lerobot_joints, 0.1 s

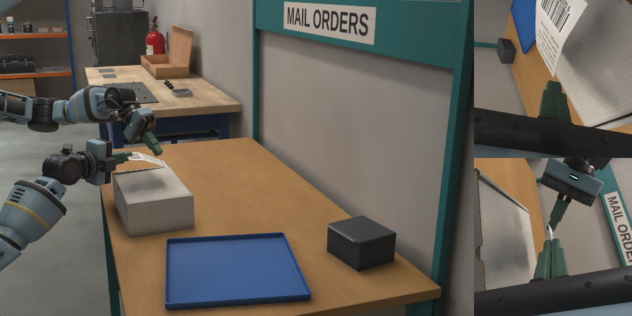R joints 39 9 -29 120 -164 42 -84, 547 -14 986, 80 59 -10, 12 0 99, 0. L joints 86 28 -55 86 -105 59 -105, 642 52 972, 38 -66 -64, -33 55 -77, 0. Torso joints 424. Base. Camera 394 -1445 1421, 30 91 -30, 95 -31 -1
{"right_j1.pos": 39.3, "right_j2.pos": 9.5, "right_j3.pos": -28.9, "right_j4.pos": 119.8, "right_j5.pos": -163.6, "right_j6.pos": 42.3, "right_j7.pos": -84.1, "right_grip.pos": 0, "left_j1.pos": 86.5, "left_j2.pos": 27.7, "left_j3.pos": -54.8, "left_j4.pos": 85.8, "left_j5.pos": -105.2, "left_j6.pos": 58.7, "left_j7.pos": -105.3, "left_grip.pos": 0, "t1.pos": 424.5, "forward.pos": 0.0, "left.pos": 0.0, "turn_left.pos": 0.0}

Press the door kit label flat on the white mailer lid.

{"right_j1.pos": 36.7, "right_j2.pos": 6.9, "right_j3.pos": -27.8, "right_j4.pos": 115.9, "right_j5.pos": -161.3, "right_j6.pos": 38.3, "right_j7.pos": -90.3, "right_grip.pos": 0, "left_j1.pos": 86.6, "left_j2.pos": 26.6, "left_j3.pos": -55.2, "left_j4.pos": 84.9, "left_j5.pos": -105.8, "left_j6.pos": 58.4, "left_j7.pos": -105.1, "left_grip.pos": 1, "t1.pos": 424.4, "forward.pos": 0.0, "left.pos": 0.1, "turn_left.pos": 0.0}
